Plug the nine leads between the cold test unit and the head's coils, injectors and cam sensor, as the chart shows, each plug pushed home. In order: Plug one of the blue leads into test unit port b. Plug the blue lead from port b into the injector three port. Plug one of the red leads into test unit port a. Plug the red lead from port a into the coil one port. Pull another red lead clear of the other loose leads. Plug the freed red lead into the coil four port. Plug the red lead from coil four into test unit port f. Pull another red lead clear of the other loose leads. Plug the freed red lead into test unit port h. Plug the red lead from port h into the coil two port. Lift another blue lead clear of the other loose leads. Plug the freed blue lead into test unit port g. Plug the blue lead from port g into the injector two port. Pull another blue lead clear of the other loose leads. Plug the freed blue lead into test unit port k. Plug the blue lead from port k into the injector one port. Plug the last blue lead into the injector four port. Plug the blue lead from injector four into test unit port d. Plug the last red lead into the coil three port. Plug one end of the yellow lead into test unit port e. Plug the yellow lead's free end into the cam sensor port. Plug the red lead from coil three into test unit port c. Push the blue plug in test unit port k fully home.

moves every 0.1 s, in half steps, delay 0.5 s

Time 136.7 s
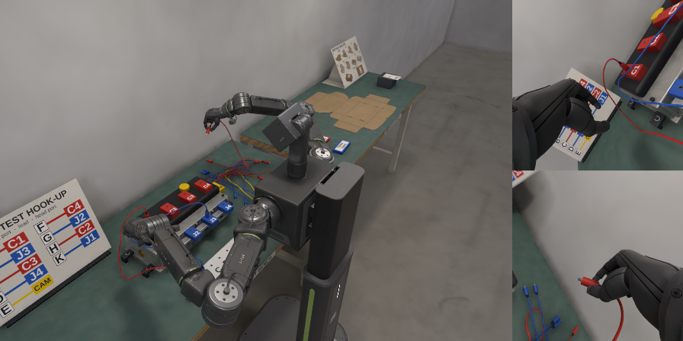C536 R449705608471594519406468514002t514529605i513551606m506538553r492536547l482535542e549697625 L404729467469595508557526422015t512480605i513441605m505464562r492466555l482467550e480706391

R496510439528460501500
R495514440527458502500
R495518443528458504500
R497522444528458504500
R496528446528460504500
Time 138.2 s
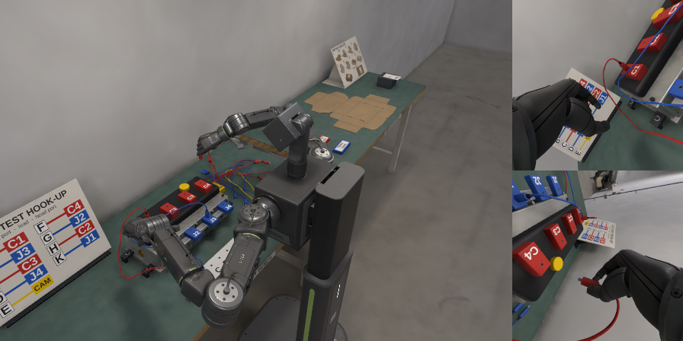C536 R443717572441573536439489422002t514529605i513551606m506538553r492536547l482535542e538699623 L404729466469595508557526422015t512480605i513441605m505464562r492466555l482467550e480706391

R503550495513478506500
hold
R503508499503496502500
hold
hold
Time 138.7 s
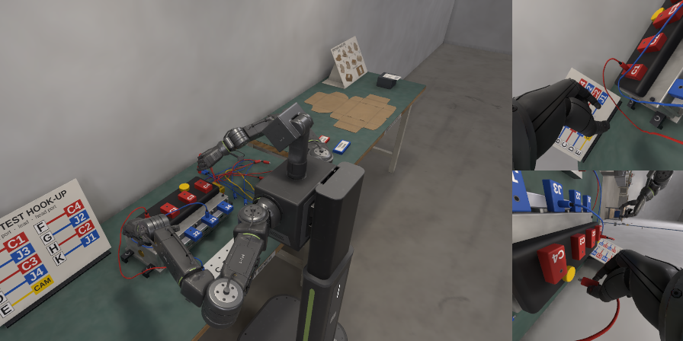C536 R442731567427562530462500408002t514529605i513551606m506538553r492536547l482535542e538705624 L404729466469595508557526422015t512480605i513441605m505464562r492466555l482467550e480706391

hold
hold
hold
hold
hold
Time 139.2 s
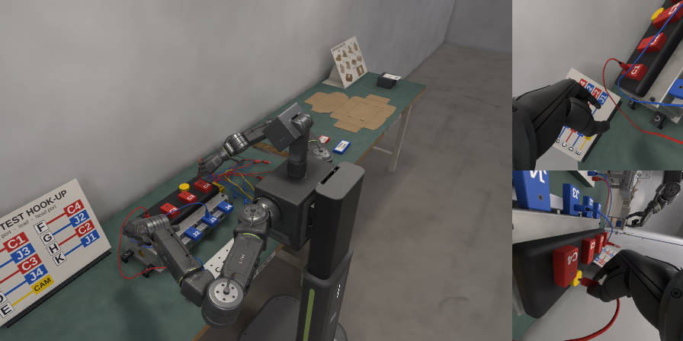C536 R442735567425559528467503406002t514529605i513551606m506538553r492536547l482535542e539707624 L404729466469595508557526422015t512480605i513441605m505464562r492466555l482467550e480706391

R504504498
R506508494
R507512493497500501500
R509512494
R507512497
R506510499
R503510499
R503508499
R502508501
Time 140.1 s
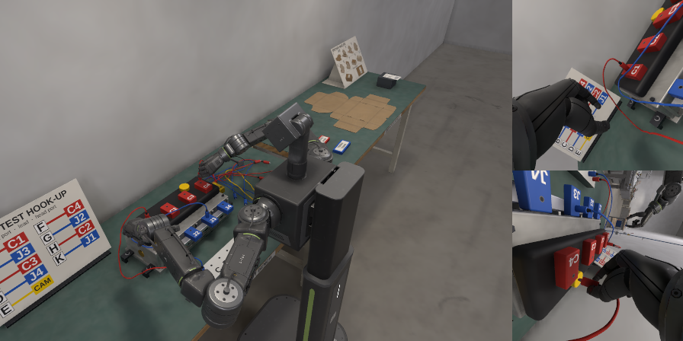C536 R443736566425560528466502406002t514529605i513551606m506538553r492536547l482535542e539708624 L404729466469595508557526422015t512480605i513441605m505464562r492466555l482467550e480706391

R502508501
R502508501499500502500
R502508501t501512496i502487495
Rt502514495i502485494
Rt503516494i503483493
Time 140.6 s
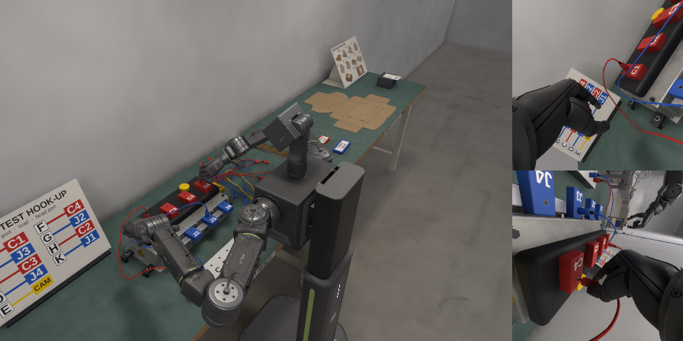C536 R443738566425560528466501406002t514529605i513551606m506538553r492536547l482535542e539710624 L404729466469595508557526422015t512480605i513441605m505464562r492466555l482467550e480706391

R503504502498500499500t503518493i503481492
Rt503521492i504479491
Rt503522491i504478490
Rt504522491
hold
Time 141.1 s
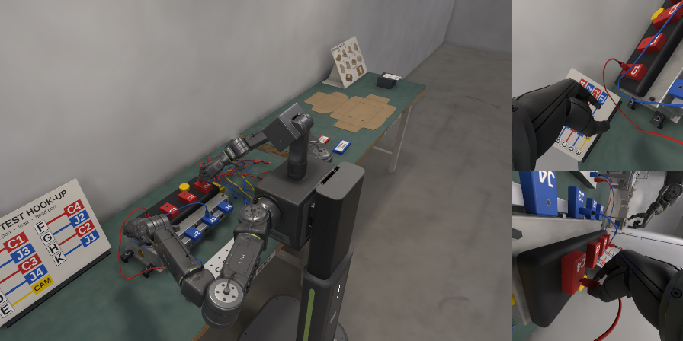C536 R443739566424559527467501406002t513529605i513551605m506538553r492536547l482535542e539711624 L404729466469595508557526422015t512480605i513441605m505464562r492466555l482467550e480706391

Ri504477490
R501506503t504527488i504473486
R501508503t505528486i506472485
R501512503497500501500
R501514503t505528486
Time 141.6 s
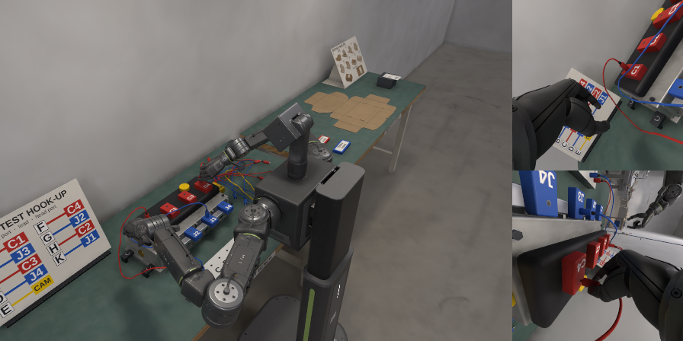C536 R443740566424559527467500406002t513530604i514551605m506538553r492536547l482535542e539711624 L404729466469595508557526422015t512480605i513441605m505464562r492466555l482467550e480706391

R500514504
hold
R498512503
R498514503498500499500
R501514503
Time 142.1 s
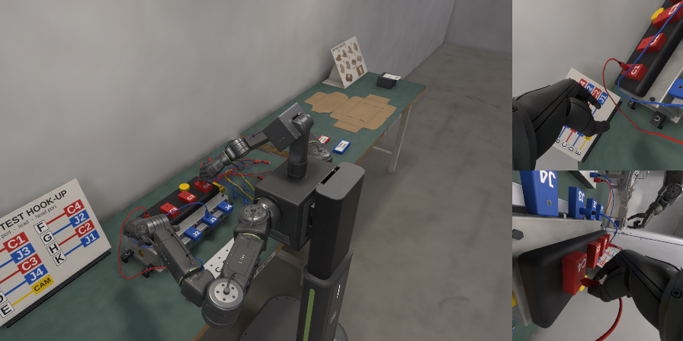C536 R443740566424559527467500406001t513530604i513550605m506538553r492536547l482535542e539712624 L404729466469595508557526422015t512480605i513441605m505464562r492466555l482467550e480706391

hold
R504514505t509527487
hold
R503510507
R501510506
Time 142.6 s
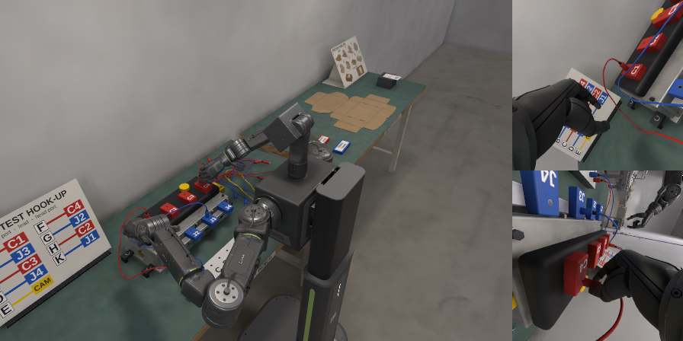C536 R443741566423559526467498406001t511531604i513551605m506538553r492536547l482535542e540713624 L404729466469595508557526422015t512480605i513441605m505464562r492466555l482467550e480706391

R501512506498502499500
R500512504
hold
hold
hold
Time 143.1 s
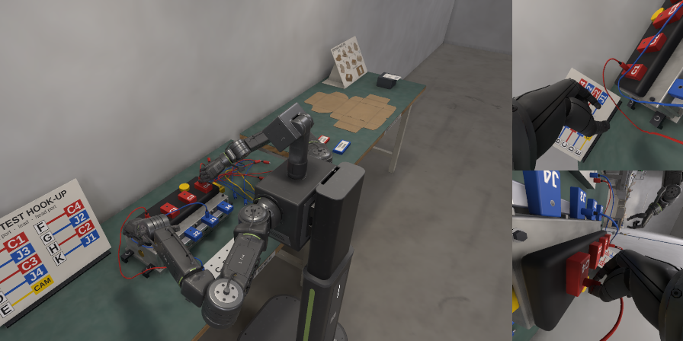C536 R443742566423559525467498406001t512531604i513551605m506538553r492536547l482535542e540713624 L404729466469595508557526422015t512480605i513441605m505464562r492466555l482467550e480706391

R501508503t505515495i503484494 L499500502
R501504503500500500500t500501500i500499500 L498500499
R502502501t500499500i500501500 L498500499
R502498501t501499500i500501500
Rt501498500i500501500
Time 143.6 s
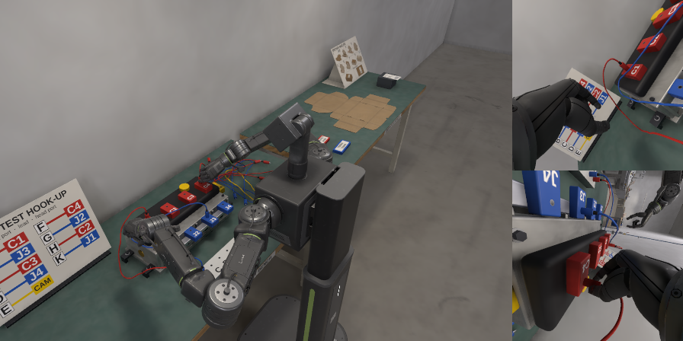C536 R443742566423559526467497406001t512531604i513551605m506538553r492536547l482535542e540714624 L404729466469595508557526422015t512480605i513441605m505464562r492466555l482467550e480706391

R506492499t501498500i500502500 L503498499
R519482496t500491499i500507499m500499503r500500502l500499503
R533470492t500493500r500499503l500499502
R542460489i500503500m500498506r500498506l501498505
R546458494498502499500m500499506r500499505l500499502
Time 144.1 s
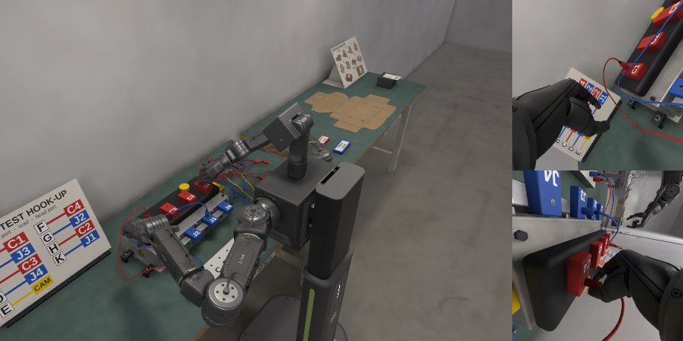C536 R443742566423559525467497406004t512529605i513553606m506538553r492536547l482535542e540714624 L403729466469595508557526422015t512480605i513441605m505464562r492466555l482467550e480706391

R543466529495512497500m500500505r500500503l501498503
R538480568491524492500i500499500m500501503r500500502l501499502
R537488603487536490500r500500502e581482510
R540492617486542489500l500500501
R545492620484544488500l500500501
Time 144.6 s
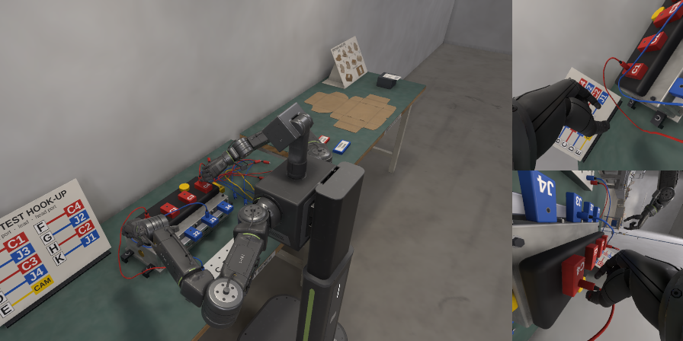C536 R447738565423559526466497406014t512521604i513560605m506536556r492534550l482534545e542712625 L403729466469595508557526422015t512480605i513441605m505464562r492466555l482467550e480706391

R552494617484544488500
R559492614481544488500
R563492610482544491500m500500501l500501501
R570492607481544493500
R573492602481544493500
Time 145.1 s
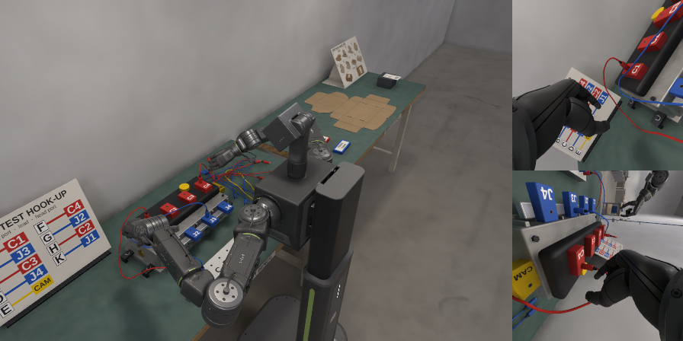C536 R456734581433565535448493415015t512520605i513559605m506537562r492534555l482532549e559708627 L403729466469595508557526422015t512480605i513441605m505464562r492466555l482467550e480706391

R578490598480544495500
R582490591480544495500
R586490584479544496500
R590492579479544496500
R593492574478544498500
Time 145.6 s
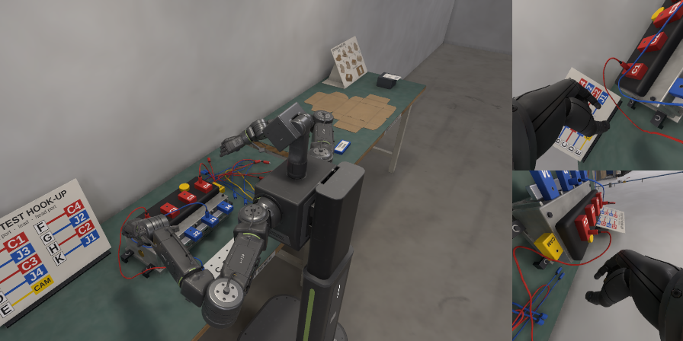C536 R467733602448574543426488433014t512520605i513559605m506537562r492534555l482533550e575708626 L403729466469595508557526422015t512480605i513441605m505464562r492466555l482467550e480706391

R596492569477542500500
R599492564476542501500
R601492558476542501500
R602492552476542501500e574508445
R604494546476542504500e572510441
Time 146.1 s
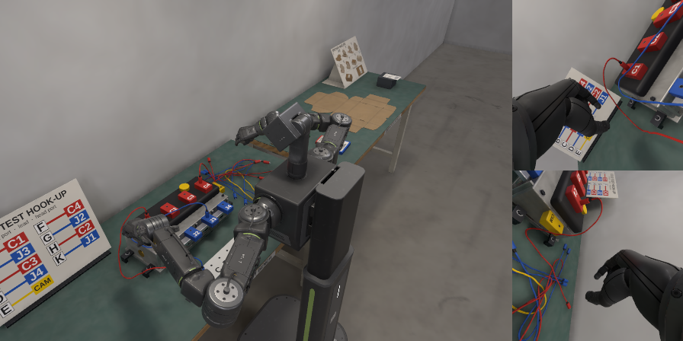C536 R486731622466583545408482464014t512520605i513559605m506537563r492534555l482533550e597708618 L403729466469595508557526422015t512480605i513441605m505464562r492466555l482467550e480706391

R605494539476542504500e569512435
R606496533475542506500e564514431
R602496526477538507500
R592496519480534506500
R563498513486524503500
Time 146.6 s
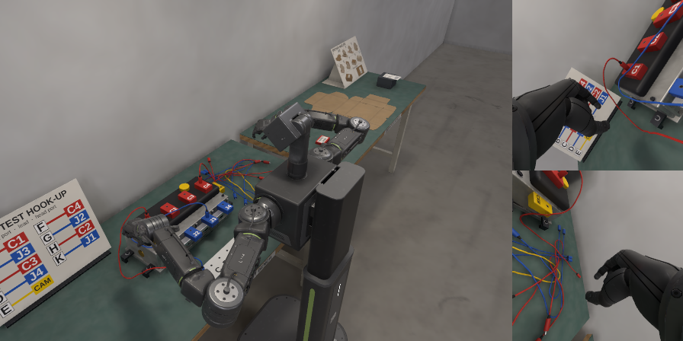C536 R505730633477589539403477493014t512520605i513559605m506537563r492534555l482533550e610708609 L403729466469595508557526422015t512480605i513441605m505464562r492466555l482467550e480706391

R534498507492514502500
hold
hold
hold
hold
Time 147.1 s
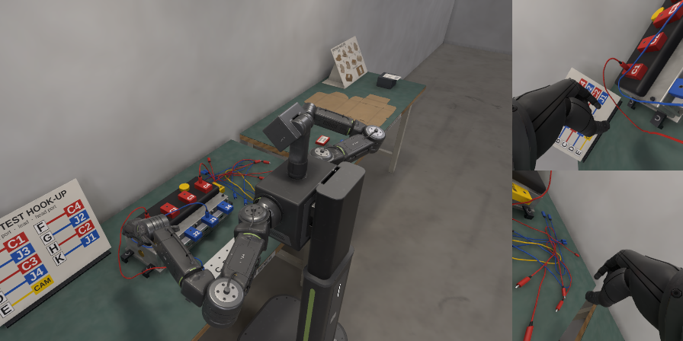C536 R527729639482594529407474526014t512520605i513559605m506537563r492534555l482533550e624711593 L404729466469595508557526422015t512480605i513441605m505464562r492466555l482467550e480706391

B500497497
B499489488
B497476474
B495464461
B493453449
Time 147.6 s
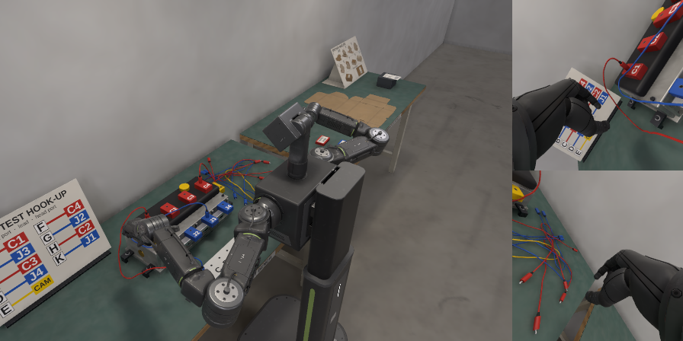C536 R530729640483595527408475531014t512520605i513559605m506537563r492534555l482533550e625711593 L404729466469595508557526422015t512480605i513441605m505464562r492466555l482467550e480706391

B491445440
B490439434
B489437431
B489436431
B490439433
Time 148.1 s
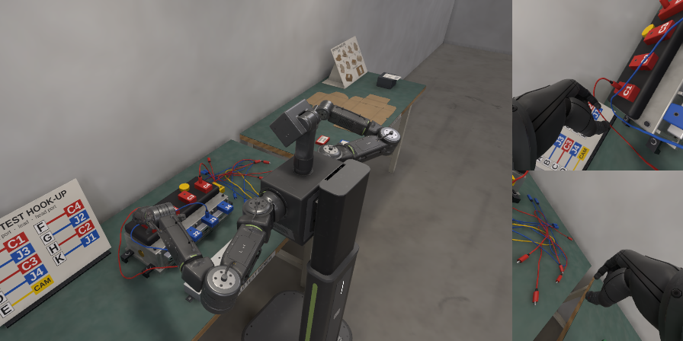C536 R555729651486595529412475541014t512520605i513559605m506537563r492534555l482533550e645711593 L411729492470595512548526416015t512480605i513441605m505464562r492466555l482467550e478706409

B491444438
B492451446
B494461457
B496472470
B498485484
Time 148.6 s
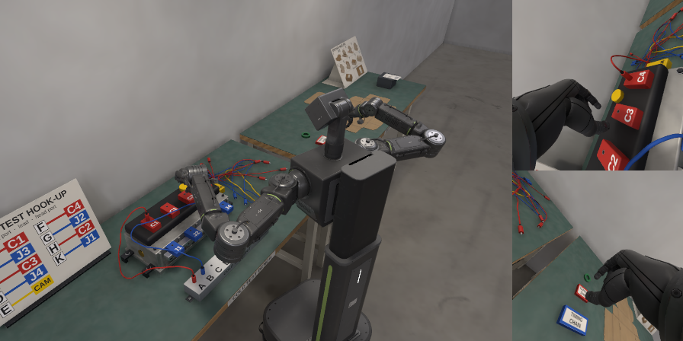C536 R613729664493595531424475559014t512520605i513559605m506537563r492534555l482533550e682711589 L436729542473595518528526408015t512480605i513441605m505464562r492466555l482467550e482706441

hold
hold
hold
hold
hold
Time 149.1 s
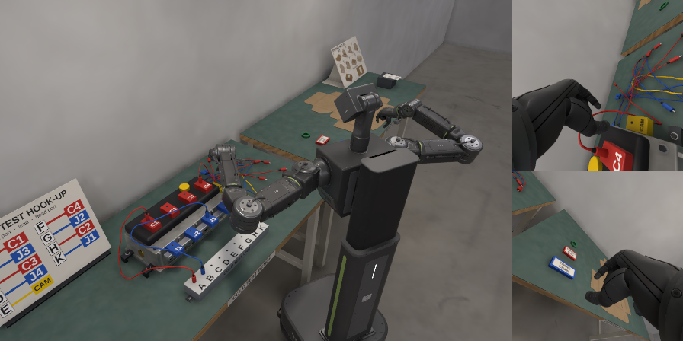C536 R655729666497595532434474571014t512520605i513559605m506537563r492534555l482533550e714711579 L461729574476595522513526404015t512480605i513441605m505464562r492466555l482467550e491706470

hold
hold
hold
L497500501
L495502508501496494500
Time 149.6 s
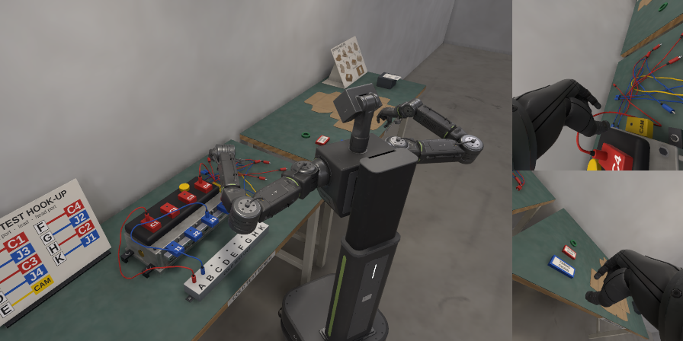C536 R655729665498595532434475571014t512520605i513559605m506537563r492534555l482533550e715711578 L461729574476595522513526404015t512480605i513441605m505464562r492466555l482467550e491706471

L484506523502488485500e474504526
L469514542504478472500e455508545
L455522564504466460500e437514567
L446528587504456448500e424514592
L440534611503444443500e417510618
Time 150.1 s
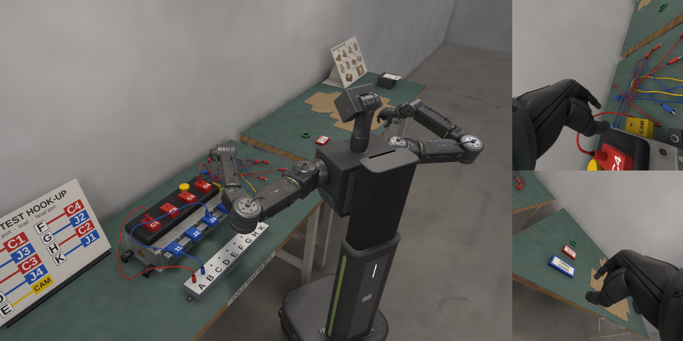C536 R655729665498595532434475571014t512520605i513559605m506537563r492534555l482533550e715711578 L460729574477595522513526404015t512480605i513441605m505464562r492466555l482467550e491706471

L440538635502434440500
L443538653499422441500
Re502500501 L446536667499414448500e437490685
L453526674499406457500e457480694
L460512673502402471500e477466700
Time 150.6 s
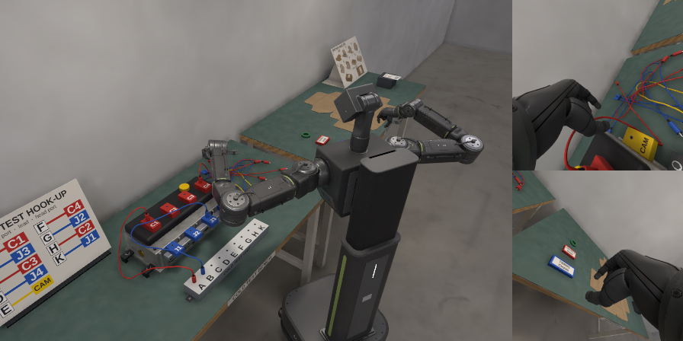C536 R655729665498595532434475571014t512520605i513559605m506537563r492534555l482533550e715711578 L454733585497598521538521410015t512480605i513441605m505464562r492466555l482467550e482708481

L467494666508400484500e499456695
Re500496500 L474474651514404497500e518450683
L480456634520410505500e532454664
L488444615523420512500e543452642
L493440595525432516500e546460623
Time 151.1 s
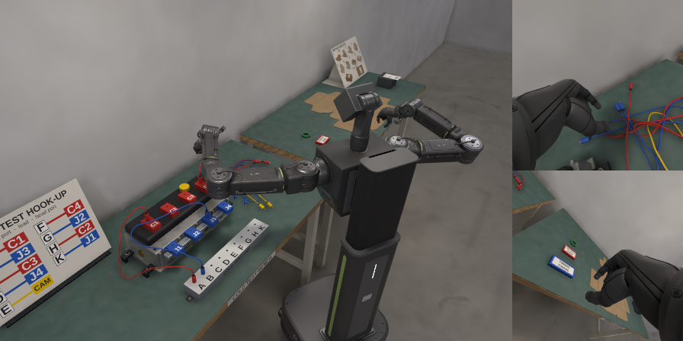C536 R655729666498595532434475571014t512520605i513559605m506537563r492534555l482533550e715712578 L443741621523593527587493451015t512480605i513441605m505464562r492466555l482467550e467706523

L498444572524446518500e542470592
L501454548519462514500e533478561
L500470526513478510500
hold
hold
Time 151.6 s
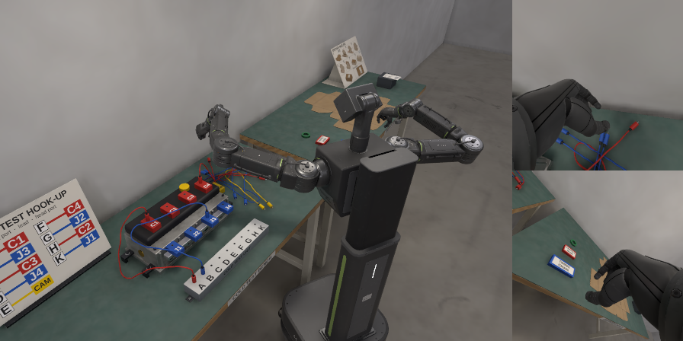C536 R655729666498595532434475571014t512520605i513559605m506537563r492534555l482533550e715711578 L438734649501589546600495508015t512480605i513441605m505464562r492466555l482467550e473697555

hold
hold
hold
hold
hold
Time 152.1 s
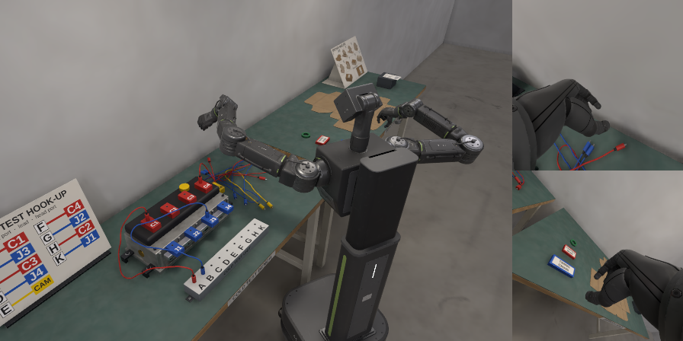C536 R655729666498595532434475571014t512520605i513559605m506537563r492534555l482533550e715711578 L438728656487584553597500524015t512480605i513441605m505464562r492466555l482467550e477694563

L500498496
hold
L500498496
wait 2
L512506484
L522518472e488494474
L527548465e485498467
L521578466e485512474
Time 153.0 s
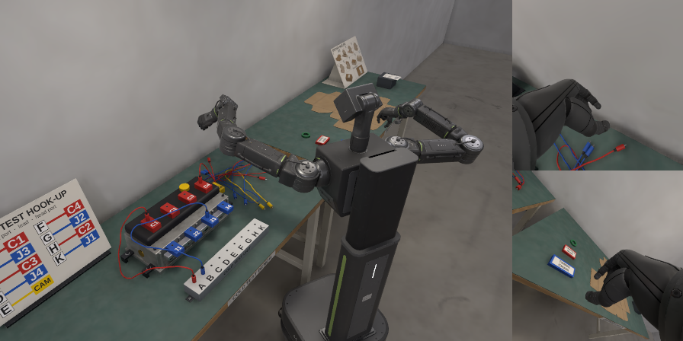C536 R655729666498595532434475571014t512520605i513559605m506537563r492534555l482533550e715711578 L438727656487584553597500524015t512480605i513441605m505464562r492466555l482467550e477694563

L511606479e489530491
L500620493
L491626506
L485624512
L485622517
L484616518
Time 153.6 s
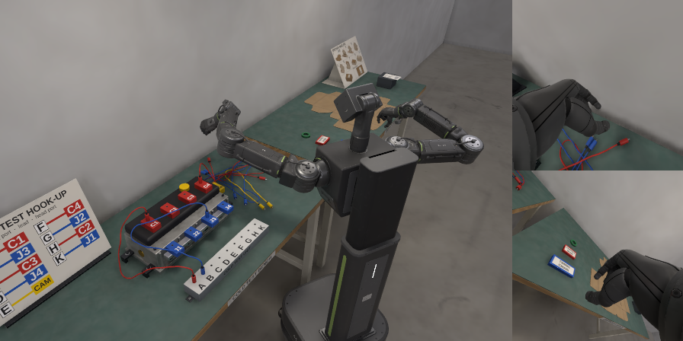C536 R655729666498595532434475571014t512520605i513559605m506537563r492534555l482533550e715711578 L442736651486584553597500524015t512480605i513441605m505464562r492466555l482467550e474695557

L487600518
L490578515
L495548508
L498522503
hold
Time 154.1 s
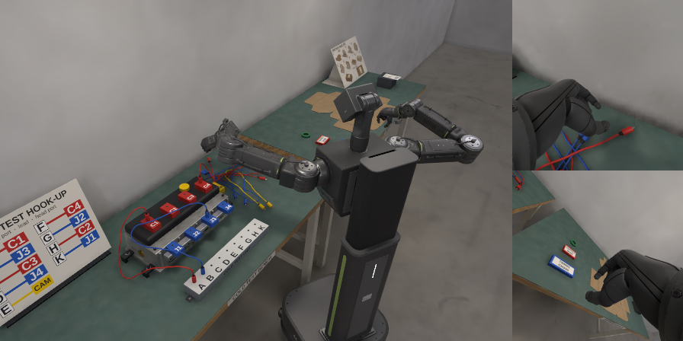C536 R655729666498595532434475571014t512520605i513559605m506537563r492534555l482533550e715711578 L440759652487584552597500524015t512480605i513441605m505464562r492466555l482467550e475705562

hold
hold
L502508513504500500500
L505518526508500503500
L506530539512500503500
